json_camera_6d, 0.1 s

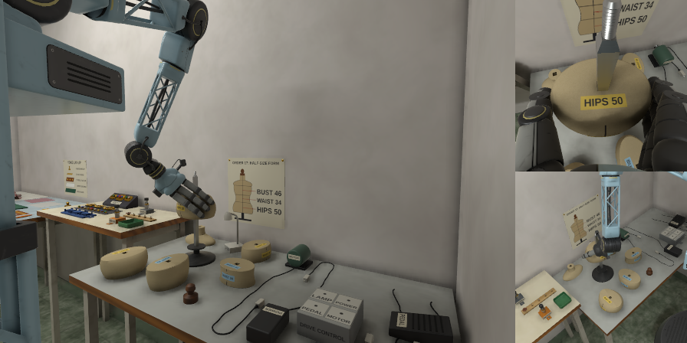R -252 125 1057, 54 66 51, 65 5 -76, 152, tips 0 -96 174, 30 88 179, 0 95 176, -30 90 178. Camera 415, 0 -100 -6
{"arm": {"position": [-0.252, 0.125, 1.057], "rotation": [0.530, -0.746, 0.404, 0.650, 0.051, -0.758], "gripper": 0.152, "thumb": [0.000, -0.096, 0.174], "index": [0.030, 0.088, 0.179], "middle": [0.000, 0.095, 0.176], "ring": [-0.030, 0.090, 0.178]}}

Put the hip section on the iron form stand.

{"arm": {"position": [-0.252, 0.172, 1.059], "rotation": [0.530, -0.745, 0.405, 0.651, 0.052, -0.757], "gripper": 0.152, "thumb": [0.000, -0.069, 0.183], "index": [0.030, 0.080, 0.182], "middle": [0.000, 0.075, 0.183], "ring": [-0.030, 0.075, 0.184]}}
